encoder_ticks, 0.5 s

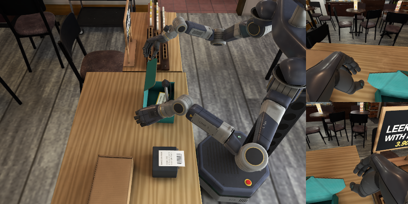R joints 47 51 -57 90 39 -65 58, 628 -205 987, 25 53 -81, 91 -42 0, 24, tips 15 27 124, 21 66 125, 4 66 126, -13 67 122, -28 69 109. L joints 56 70 -82 93 50 -52 77, 618 203 987, 25 -53 -81, -91 -43 0, 23, tips 15 -28 125, 21 -66 126, 4 -66 126, -12 -67 122, -27 -69 109. Torso joints 586. Base. Camera 530 861 1843, 5 -65 -76, -100 -7 0
2584,2626,1396,3071,2496,1308,2709,24,15,27,124,21,66,125,4,66,126,-13,67,122,-28,69,109,2689,2840,1110,3103,2612,1457,2922,23,15,-28,125,21,-66,126,4,-66,126,-12,-67,122,-27,-69,109,586,0,0,2048

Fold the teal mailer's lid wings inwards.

2543,2609,1383,3114,2434,1282,2783,24,15,27,124,21,66,125,4,66,125,-13,67,122,-27,69,109,2625,2835,1110,3112,2550,1427,3003,23,15,-28,125,21,-66,126,4,-66,126,-12,-67,122,-27,-69,109,586,0,0,2048
